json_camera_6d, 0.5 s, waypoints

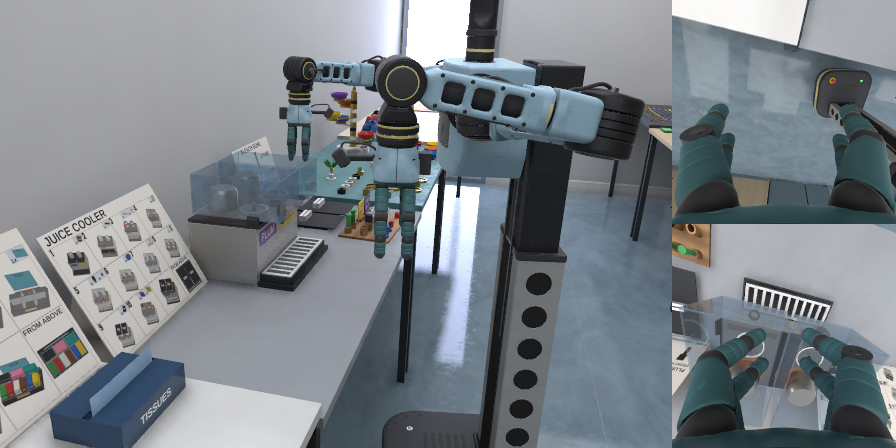R -100 -192 1606, -3 95 32, -2 32 -95, 36, tips 19 -26 131, 19 26 131, -19 26 131, -19 -26 131. L 84 13 876, -1 94 33, 8 -33 94, 112, tips 19 66 131, 19 -66 131, -19 -66 131, -19 66 131. Base. Camera 677, 2 -94 -33
{"right": {"position": [-0.100, -0.192, 1.606], "rotation": [0.999, 0.037, -0.006, -0.018, 0.323, -0.946], "gripper": 0.036, "thumb": [0.019, -0.026, 0.131], "index": [0.019, 0.026, 0.131], "middle": [-0.019, 0.026, 0.131], "ring": [-0.019, -0.026, 0.131]}, "left": {"position": [0.084, 0.013, 0.876], "rotation": [-0.997, -0.039, 0.070, 0.079, -0.329, 0.941], "gripper": 0.112, "thumb": [0.019, 0.066, 0.131], "index": [0.019, -0.066, 0.131], "middle": [-0.019, -0.066, 0.131], "ring": [-0.019, 0.066, 0.131]}, "base": [0.000, 0.000, 0.000]}

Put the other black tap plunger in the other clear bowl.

{"right": {"position": [-0.011, -0.205, 1.739], "rotation": [0.925, -0.114, 0.363, 0.381, 0.310, -0.871], "gripper": 0.036, "thumb": [0.019, -0.026, 0.131], "index": [0.019, 0.026, 0.131], "middle": [-0.019, 0.026, 0.131], "ring": [-0.019, -0.026, 0.131]}, "left": {"position": [0.084, 0.013, 0.876], "rotation": [-0.997, -0.039, 0.069, 0.078, -0.327, 0.942], "gripper": 0.112, "thumb": [0.019, 0.066, 0.131], "index": [0.019, -0.066, 0.131], "middle": [-0.019, -0.066, 0.131], "ring": [-0.019, 0.066, 0.131]}, "base": [0.000, 0.000, -0.001]}
